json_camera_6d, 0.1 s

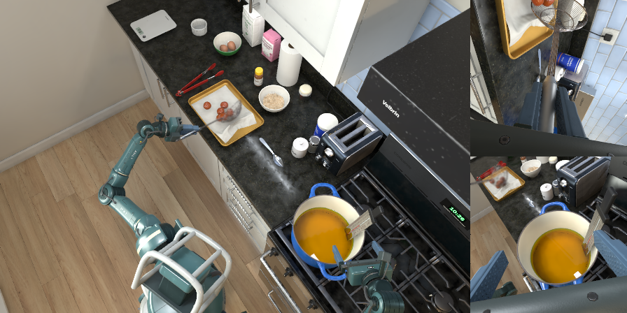R 354 271 1086, -8 -44 90, 99 -10 5, 109. L -170 -111 1554, 88 -1 48, 40 -55 -74, 19. Base. Camera 2399, -1 -47 -88
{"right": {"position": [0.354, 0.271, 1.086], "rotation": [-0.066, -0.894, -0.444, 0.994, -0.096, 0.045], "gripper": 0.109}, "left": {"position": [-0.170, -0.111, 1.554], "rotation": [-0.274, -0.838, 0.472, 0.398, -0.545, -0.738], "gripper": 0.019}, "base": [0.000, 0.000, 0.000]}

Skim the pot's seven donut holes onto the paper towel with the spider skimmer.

{"right": {"position": [0.354, 0.271, 1.086], "rotation": [-0.066, -0.894, -0.444, 0.994, -0.096, 0.045], "gripper": 0.109}, "left": {"position": [-0.169, -0.112, 1.546], "rotation": [-0.316, -0.768, 0.557, 0.303, -0.638, -0.708], "gripper": 0.002}, "base": [0.000, 0.000, 0.000]}
